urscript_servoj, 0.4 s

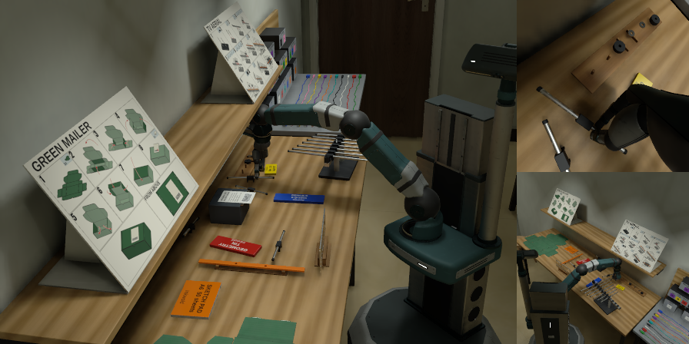R joints 63 38 60 78 70, 371 -527 38, 43 40 -81, -53 -61 -59, 0, tips 15 37 124, 16 54 125, 6 43 68. Torso joints 319. Base. Camera 1338 1130 1025, -45 -77 -45, -84 53 -7
servoj([1.0981, 0.6620, 1.0538, 1.3694, 1.2213])
rq_move(255)
set_thumb([0.015, 0.037, 0.124])
set_index([0.016, 0.054, 0.125])
set_middle([0.006, 0.043, 0.068])
set_torso([0.319])
set_base([0.000, 0.000, 0.0000])

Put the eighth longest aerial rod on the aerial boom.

servoj([1.2018, 0.5111, 1.2615, 1.1715, 0.9113])
set_thumb([0.016, 0.044, 0.122])
set_index([0.017, 0.048, 0.123])
set_middle([0.006, 0.043, 0.064])
set_base([0.000, 0.000, -0.0002])
